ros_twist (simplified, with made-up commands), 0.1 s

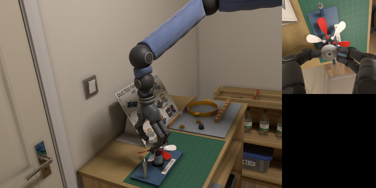R 767 -52 128, -4 1 -100, -92 38 4, 43, tips 0 -33 159, 15 32 161, -15 33 160. Base. Camera 359 820 705, 42 -84 -35, -91 -41 -10

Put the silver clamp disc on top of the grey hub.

twist: {linear: {x: -0.016, y: -0.069, z: -0.032}, angular: {x: 0.00, y: 0.00, z: 0.00}}
gripper: {position: 0.028}
thumb: {thumb_x: 0.000, thumb_y: 0.000, thumb_z: 0.000}
index: {index_x: 0.000, index_y: 0.000, index_z: 0.000}
middle: {middle_x: 0.000, middle_y: 0.000, middle_z: 0.000}
cmd_vel: {linear: {x: 0.000, y: 0.000}, angular: {z: 0.00}}
